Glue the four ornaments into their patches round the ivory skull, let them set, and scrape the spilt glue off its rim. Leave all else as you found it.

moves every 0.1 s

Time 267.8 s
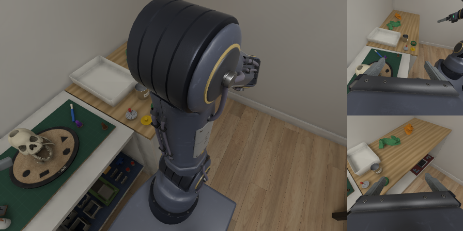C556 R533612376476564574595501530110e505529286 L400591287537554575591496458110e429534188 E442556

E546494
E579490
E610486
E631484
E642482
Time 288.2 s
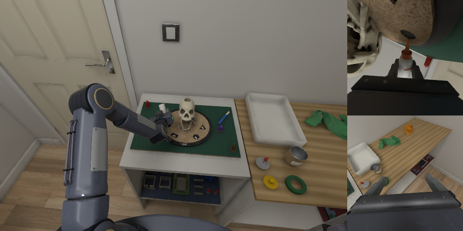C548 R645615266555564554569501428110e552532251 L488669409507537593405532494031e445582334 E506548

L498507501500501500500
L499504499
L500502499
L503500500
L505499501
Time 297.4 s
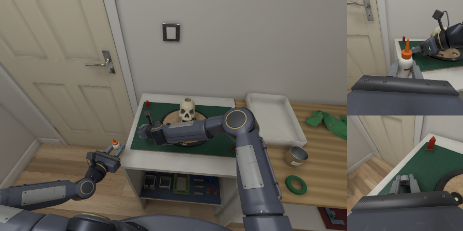C548 R460677388454561564581500558023e552601330 L440666354531522593595500469031e372603268 E506548

R507488500497512497500
R511490500496518496500
R514495499496522496500
R516497498496524496500
R519498497498525497500
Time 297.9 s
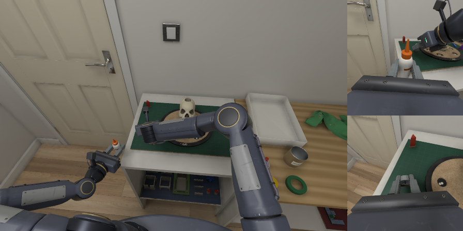C548 R466673388481568571596498528023e543595328 L440666354530522593595500469031e372603268 E506548

R521497495500525498500
R523498493502525499500
R523498492503525500500
R525499492504526501500
R525498491505525501500
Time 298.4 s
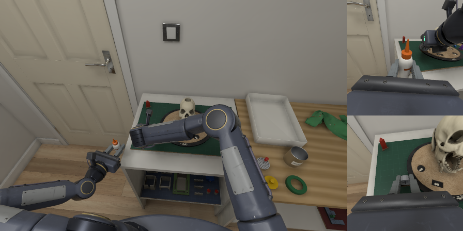C548 R479673385517566573598497480023e535595326 L440666354530522593595500469031e372603269 E506548

R523498491505522500500
R519498493505518500500
R514499495503513500500
R508499496502508499500
R504499497
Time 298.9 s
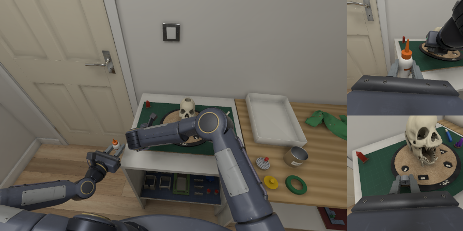C548 R487672382539560569587500451023e531597326 L440666354530522593595500469031e372603269 E506548

R502499498500501500500
hold
hold
hold
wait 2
R505500499
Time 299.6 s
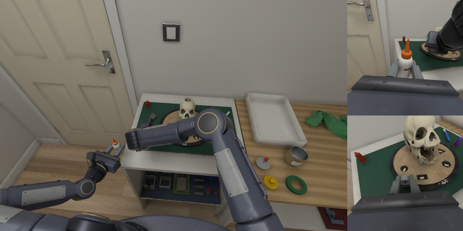C548 R488672382540561569587500451023e531597326 L440666354531522593595500469031e372603269 E506548

R512501498
R520501497
R526501497
R527503496
R525504496
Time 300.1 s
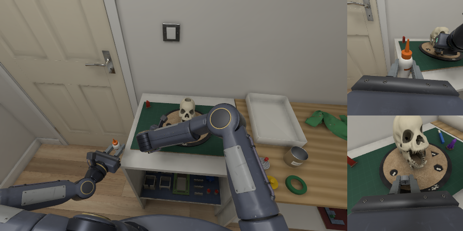C548 R498674381539560569587500451023e539595327 L440666354531522593595500469031e372603268 E506548

R518505497
R512506498
R506505499
R502504499
R500503498
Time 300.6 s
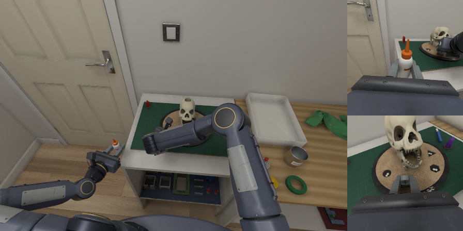C548 R504677380540561569587500451023e543595328 L440666354531522593595500469031e372603268 E506548

R500502498
R502501498
R503500499
R503499500
R502499501
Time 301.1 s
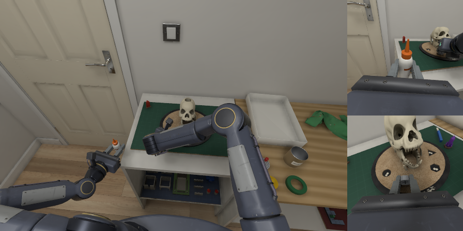C548 R504678380539561569587500451023e543595328 L440666354531522593595500469031e372603268 E506548

R500499501
R499500500
R500501499
R502502498
hold
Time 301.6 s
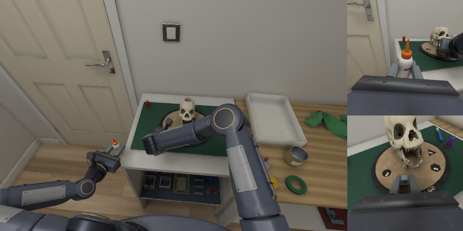C548 R504678380539560569587500451023e542596328 L440666354531522593595500469031e372603269 E506548

hold
hold
R502501499500500500517
hold
hold
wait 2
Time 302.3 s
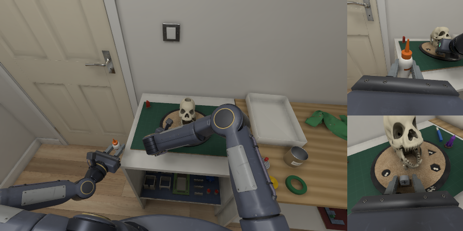C548 R504678380540560569587500451040e542596328 L440666354530522593595500469031e372603268 E506548

hold
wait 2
R499496497 L503499501499500500500
R498493495 L505500504498499499500
R497487493 L509500510497499499500
R498480490500500500504 L512501515496498499500
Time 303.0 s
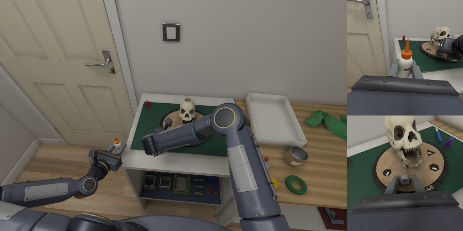C548 R503676379540560569587500451040e542594327 L442667357530524592595498469031e372602273 E506548

R503474488499499500500 L515501520496497500500
R511473488499497501500 L516501523496496500500
R524475489499495501500 L517501524496495500500
R534478491498494501500 L517501524497494501500
R542480492497492501500 L516502524500492502500
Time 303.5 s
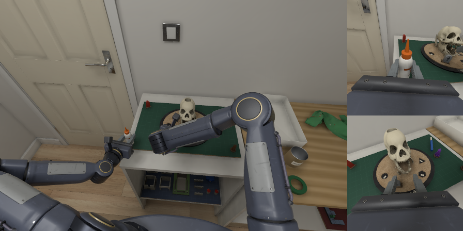C548 R510663373535562570590500456044e556580323 L450668368524531592597496476031e379603293 E506548

R546483493497491501500 L515503522502492502500
R547487493497490502500e556478476 L512505517503493502500
R546489493497489502500e555480471 L508506511503494502500
R547491493497488501500e552480465 L505508506503497502500
R547493492498487501500 L503508502502499501500
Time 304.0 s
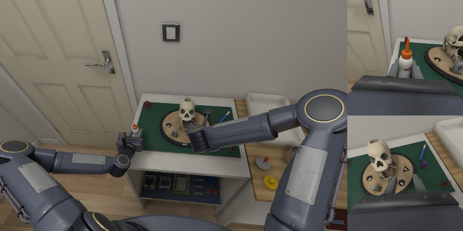C548 R537655370517567572597500476044e585567308 L456672378511527596599501489031e386613306 E506548

R548495491499486501500 L501506500
R547496491499486501500 L500504499
R548497490499487500500
R547496488500488500500 L500501499
R547495488501489500500
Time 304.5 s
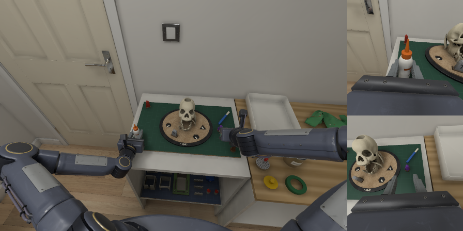C548 R563653365499568573600501501044e604558283 L456674379510527596599501489031e386616307 E506548

R546494487501489500500
R543493488501491500500
R537493489501493500500
R526495493501495500500
R516497496
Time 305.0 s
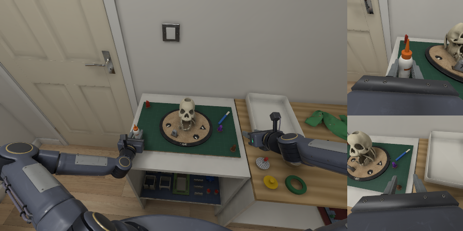C548 R584650360487567573599500517044e611557264 L456674379510527596599501489031e386616307 E506548

R507498498500499500500
hold
R500499499
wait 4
R499500498
hold
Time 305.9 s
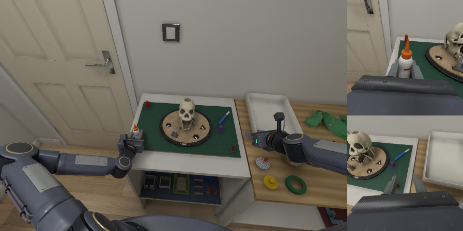C548 R585650359486567573598500518044e612557262 L456674379510527596599501489031e386616307 E506548

R499499499 L499499499
hold
hold
L500500499500500500523
hold
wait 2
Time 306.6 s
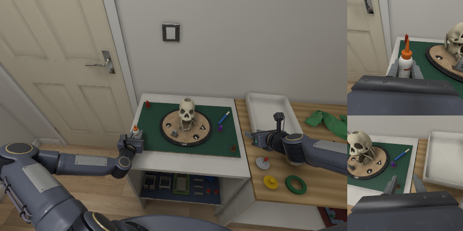C548 R585650359487567573598500518044e612556263 L455674379510527596599501489038e386616307 E506548

hold
hold
hold
hold
L500498495
L499496490e499496498
